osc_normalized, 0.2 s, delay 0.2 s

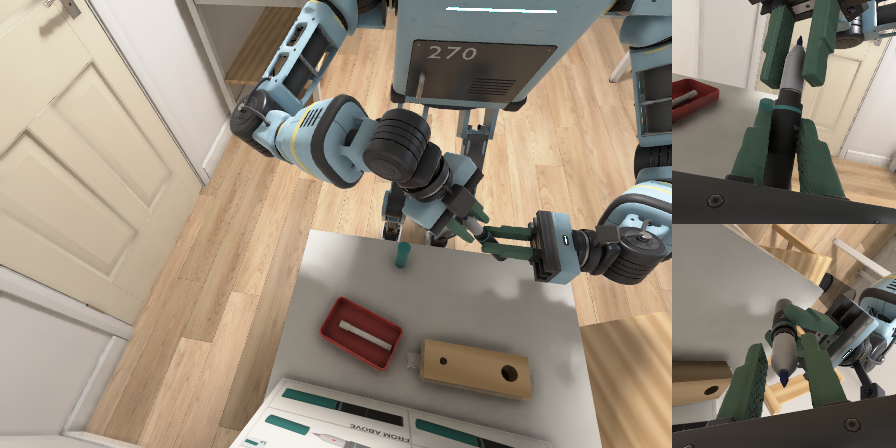R 476 -1 146, 2 66 -75, -76 50 42, 29. L 475 37 109, -1 -100 -3, -100 1 -1, 22. Base. Camera 788 -142 614, -51 -15 -85, -18 98 -6

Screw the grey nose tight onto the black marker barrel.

[0.000, 0.000, 0.000, 0.000, -0.004, 0.004, 1.00, 0.000, 0.000, 0.000, 0.000, 0.000, 0.000, 1.00, 0.000, 0.000, 0.000]
